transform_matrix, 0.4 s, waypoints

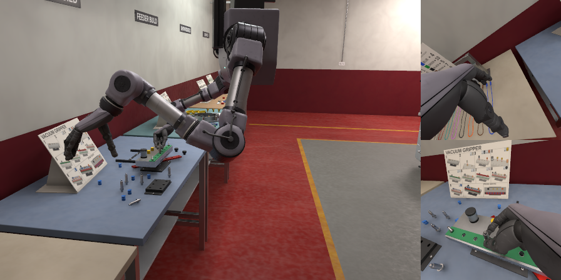R 354 -495 117, 1 64 -77, 97 -20 -15, 0, tips 15 36 125, 21 58 126, 5 45 63, -12 43 56, -28 40 51. L 498 375 335, 0 0 -100, -100 0 0, 96, tips 15 12 123, 26 -105 124, 5 -106 125, -16 -106 122, -40 -102 103. Base. Camera 260 1352 615, -9 -97 -24, -100 9 1
right matrix: 0.253 0.967 0.014 0.354 0.742 -0.203 0.638 -0.495 0.620 -0.151 -0.770 0.117; gripper: 0.000; thumb: 0.015 0.036 0.125; index: 0.021 0.058 0.126; middle: 0.005 0.045 0.063; ring: -0.012 0.043 0.056; little: -0.028 0.040 0.051
left matrix: 0.000 -1.000 0.000 0.498 -1.000 0.000 0.000 0.375 0.000 0.000 -1.000 0.335; gripper: 0.096; thumb: 0.015 0.012 0.123; index: 0.026 -0.105 0.124; middle: 0.005 -0.106 0.125; ring: -0.016 -0.106 0.122; little: -0.040 -0.102 0.103
base: 0.000 0.000 0.000

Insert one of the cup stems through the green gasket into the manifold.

right matrix: 0.253 0.967 0.014 0.354 0.742 -0.204 0.639 -0.495 0.621 -0.152 -0.769 0.109; thumb: 0.017 0.045 0.122; index: 0.020 0.048 0.122; ring: -0.012 0.042 0.056; little: -0.028 0.041 0.051
left matrix: 0.000 -1.000 0.000 0.498 -1.000 0.000 0.000 0.375 0.000 0.000 -1.000 0.336
